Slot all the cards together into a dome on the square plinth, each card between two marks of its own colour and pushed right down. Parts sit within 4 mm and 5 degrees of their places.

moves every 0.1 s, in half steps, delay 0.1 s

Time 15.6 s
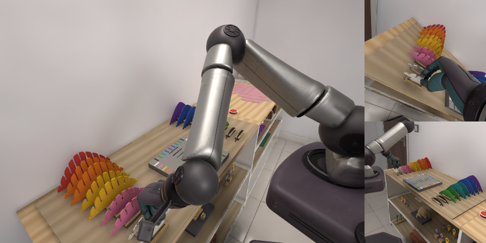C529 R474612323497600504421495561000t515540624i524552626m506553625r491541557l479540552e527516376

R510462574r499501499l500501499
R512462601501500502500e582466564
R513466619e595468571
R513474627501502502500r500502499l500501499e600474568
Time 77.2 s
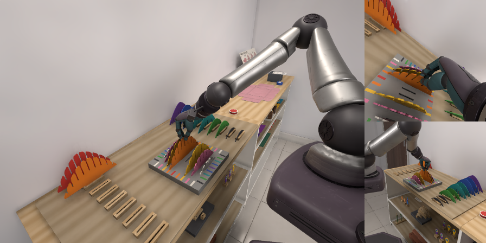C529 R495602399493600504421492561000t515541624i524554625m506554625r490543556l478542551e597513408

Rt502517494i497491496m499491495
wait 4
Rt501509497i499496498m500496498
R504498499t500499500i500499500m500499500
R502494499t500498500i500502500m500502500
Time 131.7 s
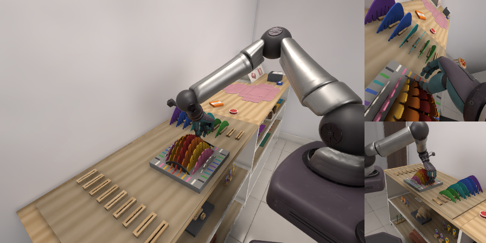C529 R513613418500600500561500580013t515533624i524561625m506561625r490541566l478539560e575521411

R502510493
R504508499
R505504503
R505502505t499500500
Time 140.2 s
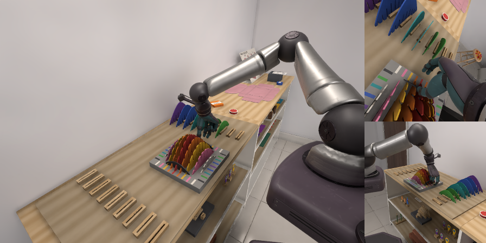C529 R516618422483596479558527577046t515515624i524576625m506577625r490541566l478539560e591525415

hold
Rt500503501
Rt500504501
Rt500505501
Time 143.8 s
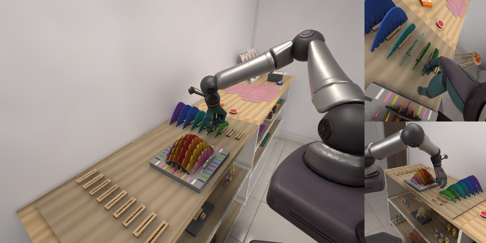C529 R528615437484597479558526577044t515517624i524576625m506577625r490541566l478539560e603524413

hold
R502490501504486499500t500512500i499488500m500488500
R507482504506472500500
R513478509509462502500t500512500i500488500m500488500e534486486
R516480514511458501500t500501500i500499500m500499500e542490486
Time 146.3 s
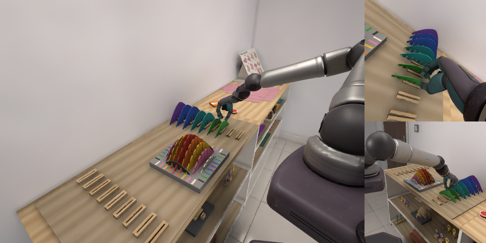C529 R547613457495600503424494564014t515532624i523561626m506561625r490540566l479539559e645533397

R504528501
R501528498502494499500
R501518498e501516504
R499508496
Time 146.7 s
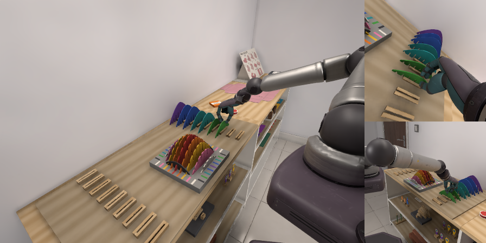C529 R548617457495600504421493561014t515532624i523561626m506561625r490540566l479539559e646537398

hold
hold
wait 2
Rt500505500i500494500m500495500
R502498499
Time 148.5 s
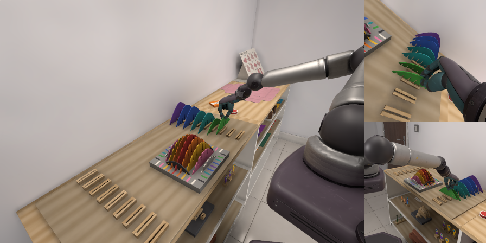C529 R548611457495600504421493561000t515540624i523552626m507553625r490540561l479540555e646534397

hold
Rr500501497l500501498
R493492491501492502500
R483484478501476502500e511536503
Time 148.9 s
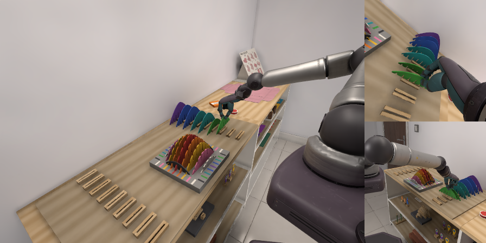C529 R547611457494600504420493560000t515540624i523552626m507553625r490541558l479541553e646535397

R468470459499462502500r499501498l500501498e512542505
R452458439498454501500e505536509
R439448424498452501500e494524514
R430444414501452502500r500502499e483516519
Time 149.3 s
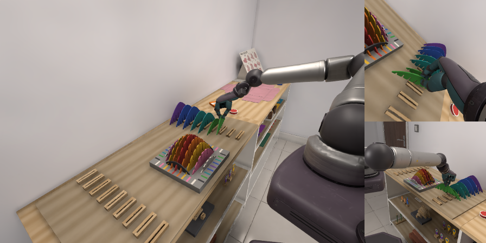C529 R539604446493600502407493536000t515540624i523552626m507553625r490542556l478542551e647540398

R427442408499452502500e477510523
R424442405499452502500e467512530
R423444403499452502500
R421446404499450502500
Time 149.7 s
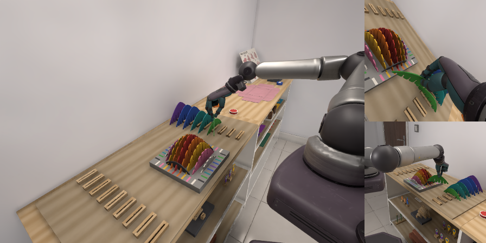C529 R525594430491600499401491508000t515540624i523552626m507553625r490543556l478542551e642542403

R421448404498450501500e439502542
R421452402498450501500e429504545
R421456402498452501500e421504545
R420460400499452502500e415506545
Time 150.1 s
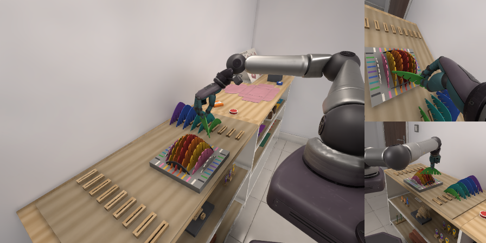C529 R513587415492600496402491482000t515540624i523552626m507553625r490543556l478542551e631542410

R418468398499452502500e404506543
R418476398499452502500e397510541
R418494400499452502500e388516538
R424512405499452502500e389528533
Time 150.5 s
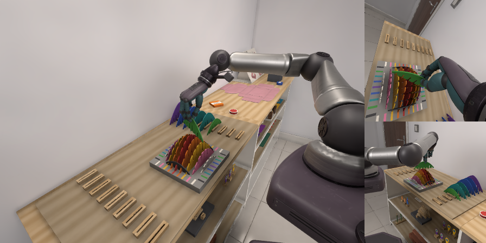C529 R497583396492599493413490451000t515540624i523552626m507553625r490543556l478542551e613544417

R436536420499452502500
R455554442499452502500
R474560466499456502500
R489552482499464502500
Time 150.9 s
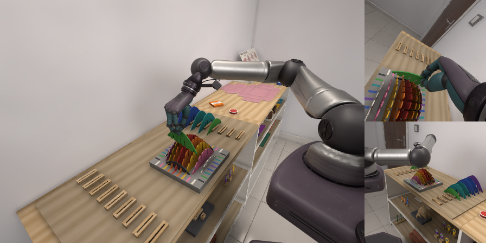C529 R489591387494599490430489429000t515540624i523552626m507553625r490543556l478542551e598551421

R498538492498476501500
hold
R502506499500496500500
R502500499
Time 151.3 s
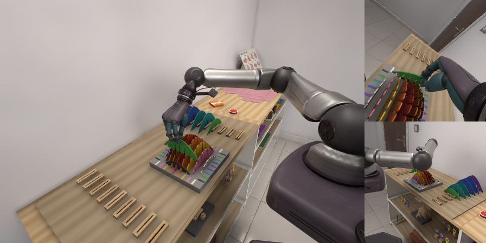C529 R489595386494599489436488424000t515540624i523552626m507553625r490543556l478542551e594556422

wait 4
R502498499
R502498501
hold
hold
hold
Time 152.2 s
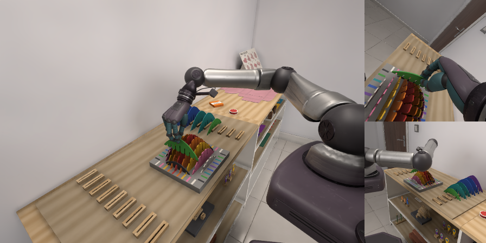C529 R489595386494599489436488424000t515540624i523552626m507553625r490543556l478542551e595556422

R501504496502498501500
R500510494505498503500
R500516494
R501518496e498518501
R501524498t503515494i499491496e498522501
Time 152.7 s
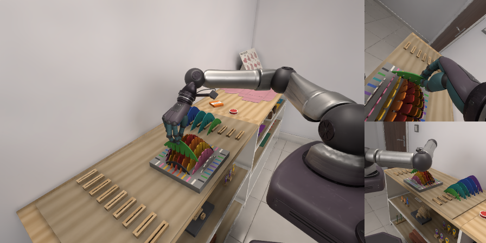C529 R489597386493599491437489423000t515540624i523552626m507553625r490543556l478542551e595556422

R500530500
R502536499
R502538499t503516494i498493497m498492497
R501540498
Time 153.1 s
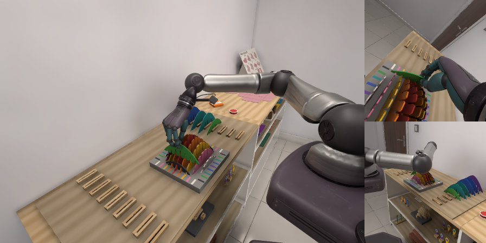C529 R489602386493599491437489424000t515539624i525552625m507553625r490543556l478542551e595560422

R501540498
R501532498
R501522498m500494497
hold
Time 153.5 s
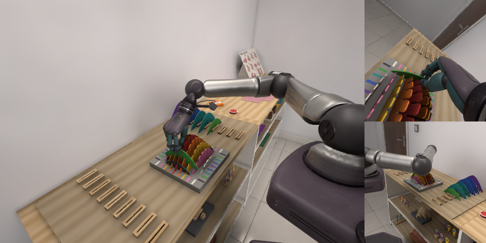C529 R489608386493599491437489423000t515540624i524552625m506553625r490543556l478542551e595562422

hold
hold
hold
R504500499t502508497i499496498m499496498
R504496499t499500500i500499500m500499500
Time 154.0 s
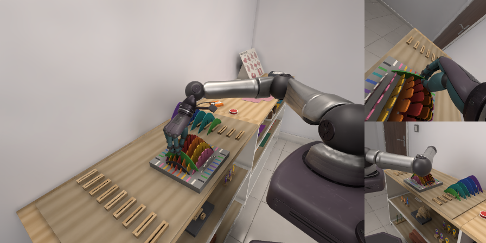C529 R489608386493599491437489423000t515539624i525552625m506553625r490543556l478542551e595562422

R502488499t500498500i500502500m500502500
R501478498t500496500i500504500m500504500
R504470493502498499500t500494500i500509501m500508500r500499502l500499501
R506468484505498496500t500494500i500508500m500507500r500496503l501498505e492474500
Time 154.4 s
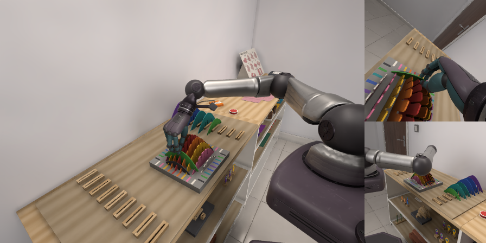C529 R489606386493599492437489423006t515535624i525556626m506557625r490543556l478541551e595560422

R509476473510496491500t500497500i499505500m500504500r500499505l500499504e484468500
R511486466514494490500r500499503l501498504
R510498468514494490500r500501505l500499504
R509510479r500499505l501499504
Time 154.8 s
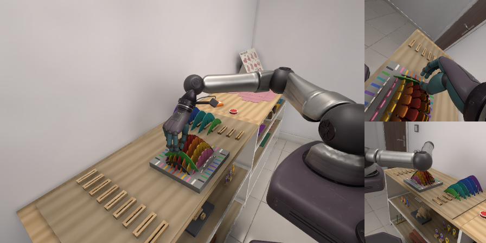C529 R491603381499600498439498421014t515532624i524561626m506561625r490541561l478539556e592554422

R505518488505498496500l500501503
R503524495r500500502l501500502
R499528498r500500501l500500501
R499530498t500500501r500500501
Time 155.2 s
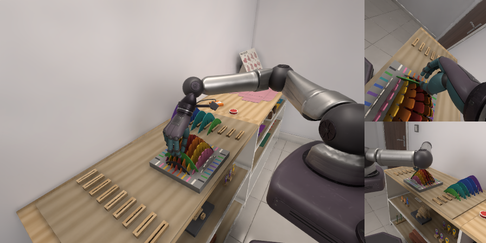C529 R491606380500600500439501420013t515533624i524561626m506561625r490540565l479539559e591554422

R499528498
R501520498
hold
hold
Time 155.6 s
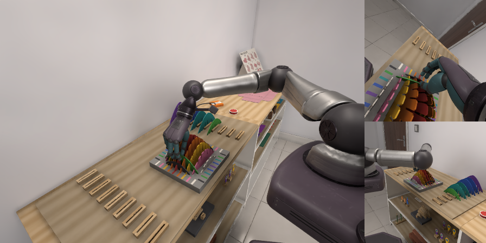C529 R491608380500600501439501420013t514534624i524561626m506561625r490540566l478539560e591554422

hold
R502492499498504501500t502498501
R502470501498508501500e510492499
R510440512498520501500
R518418526499532502500
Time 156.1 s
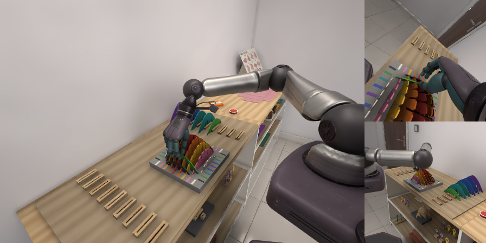C529 R491602381500600500434500425015t516532625i524561626m506561625r490540566l478539560e592552422

R533418551501542502500t500501500
R543432573501546502500t499501499e587458484
R554452589499546502500
R557470598499546502500
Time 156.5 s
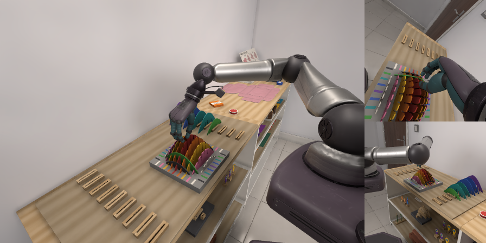C529 R499591394499600500416499445014t515533624i524561626m506561625r490540566l478539560e606544419

R560486602499548502500
R560496602501548502500e585486470
R562504603501548502500e581494469
R560510602501548502500e572498469
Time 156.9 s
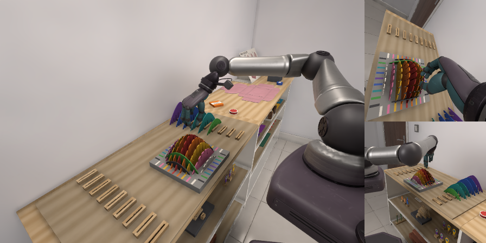C529 R508591409498600500405498468014t515533624i524561626m506561625r490540566l478539560e622542414

R560516602501548502500e566496469
R560520602501548502500e558494469
R559524600501548504500e550496471
R559528600501548502500e544494473
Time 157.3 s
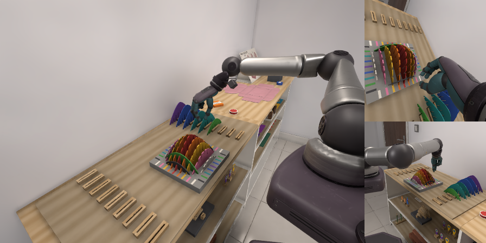C529 R519595430496600501400496500014t515533624i524561626m506561625r490540566l478539560e632541409

R559530598501548502500e539492475
R557534598502548501500e530492479
R556538596502548501500e522494483
R555540593501548502500e515492487
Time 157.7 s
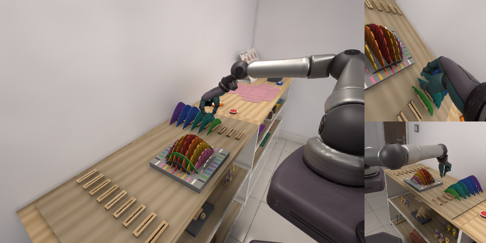C529 R529601447495600502404495529014t515533624i524561626m506561625r490540566l478539560e638540405

R554546591501548502500e512494490
R551550585501546502500
R540556570502542501500
R529556552502538501500
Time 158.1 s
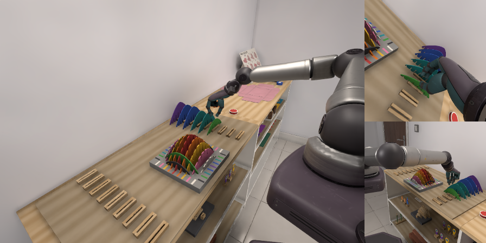C529 R536609460495600503414494551014t515533624i524561626m506561625r490540566l478539560e639539404

R516552527502526501500e488498508
R507544510e495506505
R502528501
hold
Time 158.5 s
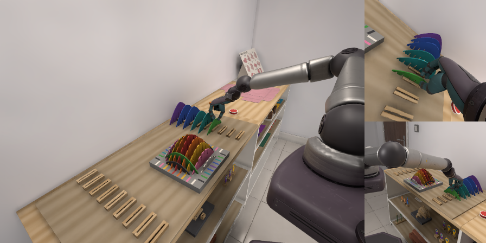C529 R538617464495600504421493561014t515533624i524561626m506561625r490540566l478539560e638540405

R499502498500500500500
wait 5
R499498496
hold
hold
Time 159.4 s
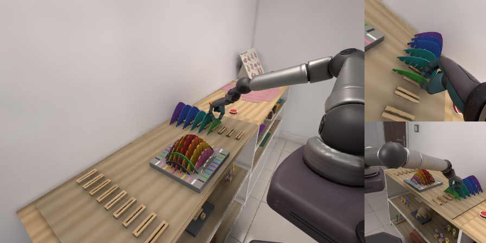C529 R538617464495600504421493561014t515533624i524561626m506561625r490540566l478539560e637540405

hold
Rt500504500i500494500m500495500
hold
Rt500504500i500494500m500495500
Rt500504500i500494499m500494499
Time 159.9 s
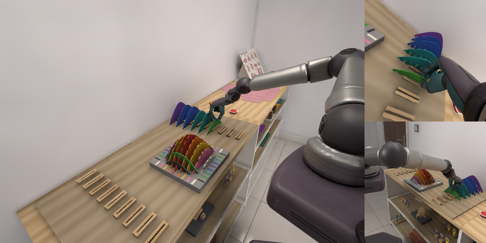C529 R538617464495600504421493561004t515537624i524555626m506556626r490540566l478539560e637540405

Ri500494500m500495500
Rt500504500m500495500
R501490498t501503499i499499499m500499499
R501482498t501510496i498496497m500497497r500500498l501500498
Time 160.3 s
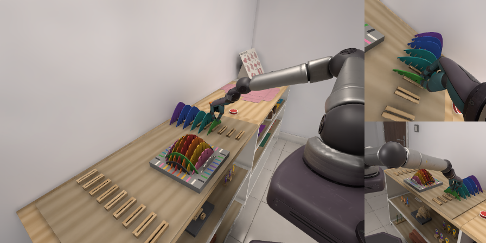C529 R538617464495600504421493561000t515537625i524552626m506553625r490540566l478539560e637539405

R499468498t502517493i498494496m499495496r500500497
R499460498i498493496m499494497l501501497
R499468498t502516494i498491496m499493497r500500497
R501482498m500492497r500500497l501500497
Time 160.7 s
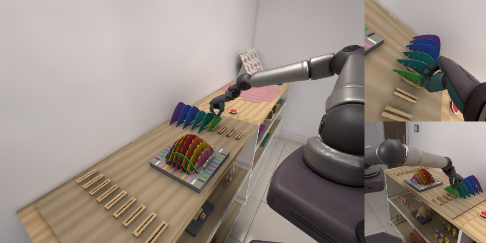C529 R538611464495600504421493561000t515540623i523553625m506553625r490540562l479540556e638536404

Rl500500498
Rr500500497l500500498
Rl500500498
hold
R495494489500508500500r500501498l500501498
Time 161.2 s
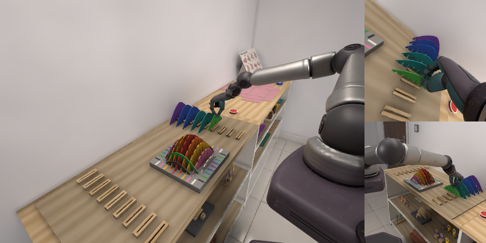C529 R538611464495600504421493561000t515539624i523552625m507553625r490540559l479540554e638536404

R489488474502520499500e482454495
R480482458502532499500e468428490
R477478446502538499500i498492497r499501498l500501499
R474476443500542500500
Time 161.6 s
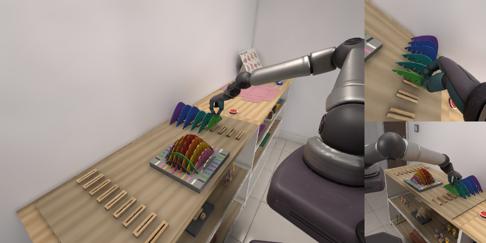C529 R536609458496600506431493572000t515539624i523552625m507553625r490541557l478541552e634526403

R473476441500544500500
R473476441502546501500r500502499l500501499
R473476441502548501500
R473474441502548499500e447476513
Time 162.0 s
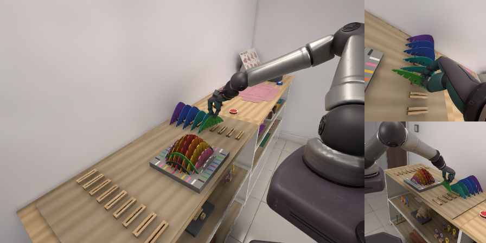C529 R532606450497600507449493586000t515539624i523552625m507552625r490542556l478542551e627518402

R473476441500550500500
R473476441500550500500
R473478441500548500500
R473478441502548499500
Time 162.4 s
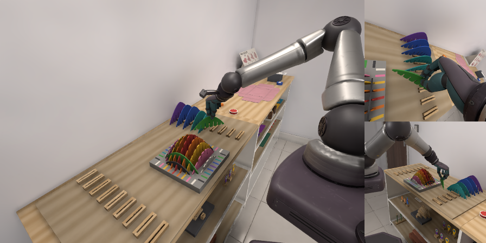C529 R527601440499600508476492597000t515539624i523552625m507552625r490543556l478542551e615514405

R473478441502548499500e414482514
R473478441501550498500e412486512
R473478441499548498500e411490510
R473480441499548498500e410492506
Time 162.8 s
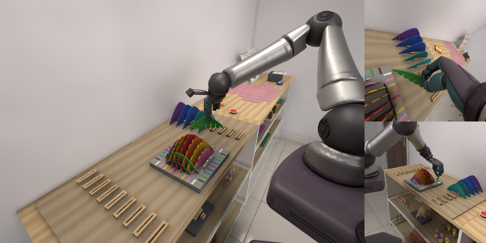C529 R522597429502600508509491599000t515539624i523552625m507552625r490543556l478542551e601511407

R473480441500546500500e414496503
R473482441500546500500e415500501
R473482441502546499500e415494493
R473486439501544498500e412484481
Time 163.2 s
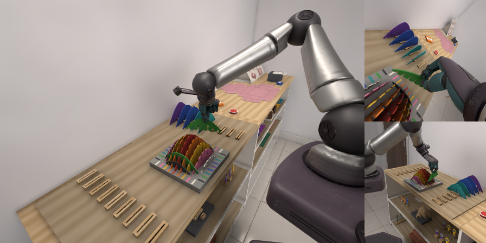C529 R518595420504600508533491594000t515539624i523552625m507552625r490543556l478542551e586510407

R473488439501542498500t501515495m498492496e412474468
R477496448500538500500e422476468
R485508463500530500500e440486477
R492514479500522500500e459496489
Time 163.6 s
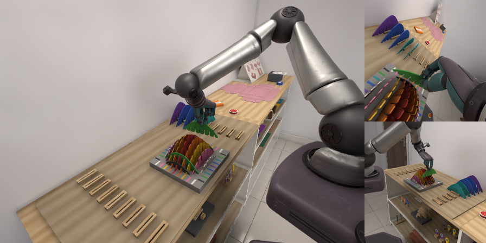C529 R513593410507600507555490583000t515539624i523552625m505552625r490543556l478542551e573506402

R497510490
R501504496
hold
hold
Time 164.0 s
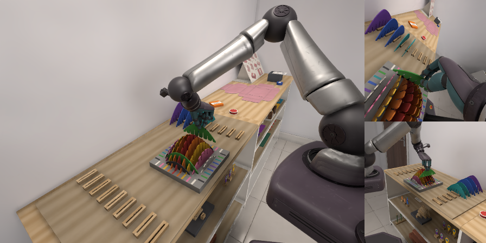C529 R512595408507599507561490579000t514539624i523552625m505552625r490543556l478542551e570506401

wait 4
R502500501
hold
hold
R505504503499496504500
R507508504500494506500
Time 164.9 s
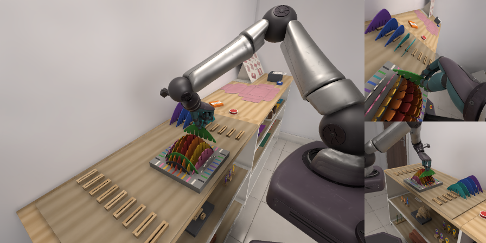C529 R512596409507600507560491579000t514539624i523552625m505552625r490543556l478542551e570506401

R507514504
R505516503
R502524499
R502530499
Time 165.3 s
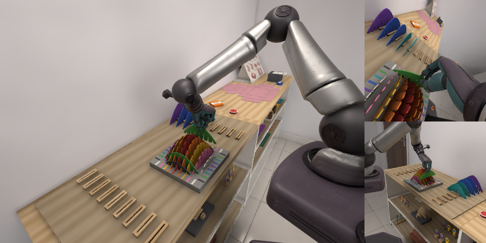C529 R513599409504600507559492581000t514539624i523552625m505552625r490543556l478542551e571507402

R502536499e487524512
R502538499e487526514
R502540499e487526514
R502538499e487524512
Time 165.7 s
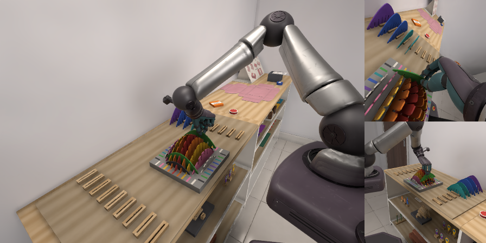C529 R513606409505600507559492581000t514539624i523552625m505552625r490543556l478542551e569511404

R502528499
R502518499
hold
hold
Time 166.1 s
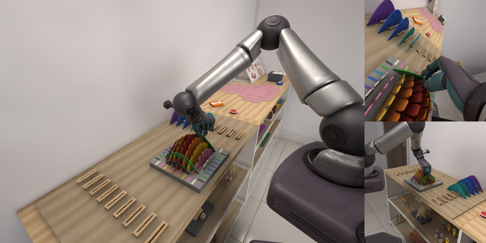C529 R513608409505600507559492581000t514539624i523552625m505552625r490543556l478542551e568513405

hold
hold
hold
R502498499t500508497i499496498m500496498
R502494499t500499500i500499500m500499500
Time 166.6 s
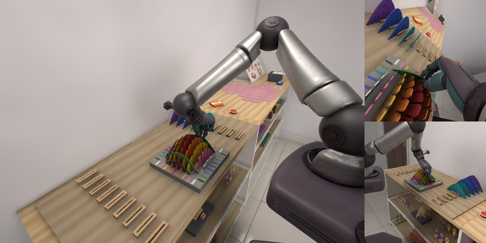C529 R513609409504600507559492581000t514539624i523552625m505552625r490543556l478542551e568513405

R502488499t500498500i500502500m500502500
R502480499t500496500i500504500m500504500
R502472506498500501500t500494500i500508500m500508500r500499502l500499501
R499468513497500503500i500508500m501507500r500496504l501497503
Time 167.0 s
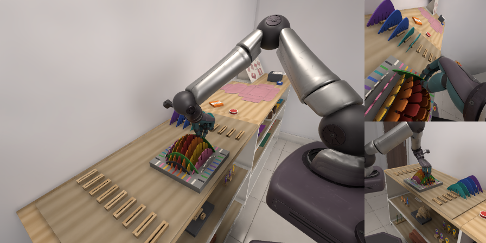C529 R513605410504600506559492581009t514534624i523558625m505558625r490543557l478542551e569511404

R494474524491502507500t501498500i500505500r500499505l501498506
R492486531490504509500r500499503l501499504e528504511
R494500529491504507500r500501505l500500502
R497510519493502504500i501500500l500500502
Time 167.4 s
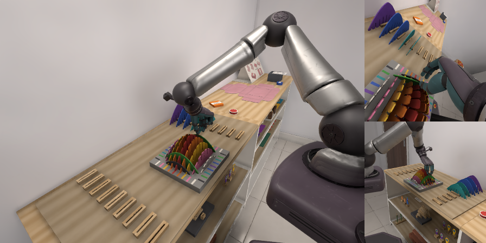C529 R511603414501600501560498580013t515533624i523561625m506561625r490541561l478540556e573511405

R498518509497502503500
R501524502r500500502
R501526498l500500502
R503528497
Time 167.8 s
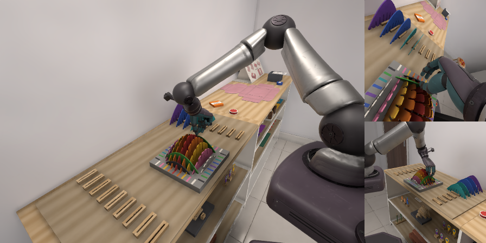C529 R511607415499600500561501579013t515533624i524561625m506561625r490541565l478540558e572513406

R503524497r500499501
R504518499t500499501
R504516499t500498501l501499501
hold
